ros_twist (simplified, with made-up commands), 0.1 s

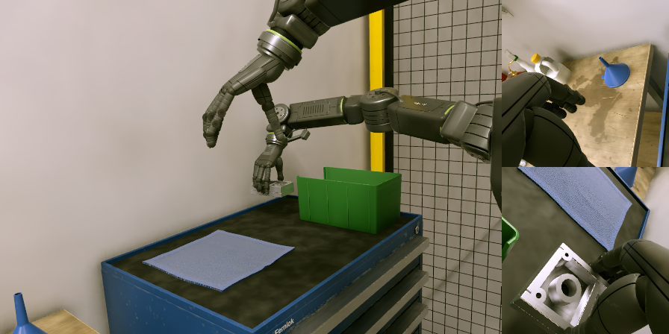R 460 -614 92, -7 -7 -99, 68 73 -10, 59, tips 12 7 106, 18 79 107, 3 79 106, -11 79 102, -23 80 90. L 547 -57 301, 0 0 -100, -100 0 0, 81, tips 13 10 103, 18 -89 104, 3 -90 105, -11 -90 102, -24 -88 86. Camera 565 555 371, -4 -98 -19, -100 5 -6

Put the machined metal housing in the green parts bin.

right_twist: {linear: {x: 0.007, y: -0.010, z: 0.065}, angular: {x: -0.03, y: -0.07, z: -0.59}}
right_gripper: {position: 0.044}
right_thumb: {thumb_x: 0.000, thumb_y: 0.000, thumb_z: 0.000}
right_index: {index_x: 0.000, index_y: 0.000, index_z: 0.000}
right_middle: {middle_x: 0.000, middle_y: 0.000, middle_z: 0.000}
right_ring: {ring_x: 0.000, ring_y: 0.000, ring_z: 0.000}
right_little: {little_x: 0.000, little_y: 0.000, little_z: 0.000}
left_twist: {linear: {x: 0.000, y: 0.000, z: 0.000}, angular: {x: 0.00, y: 0.00, z: 0.00}}
left_gripper: {position: 0.081}
left_thumb: {thumb_x: 0.000, thumb_y: 0.000, thumb_z: 0.000}
left_index: {index_x: 0.000, index_y: 0.000, index_z: 0.000}
left_middle: {middle_x: 0.000, middle_y: 0.000, middle_z: 0.000}
left_ring: {ring_x: 0.000, ring_y: 0.000, ring_z: 0.000}
left_little: {little_x: 0.000, little_y: 0.000, little_z: 0.000}
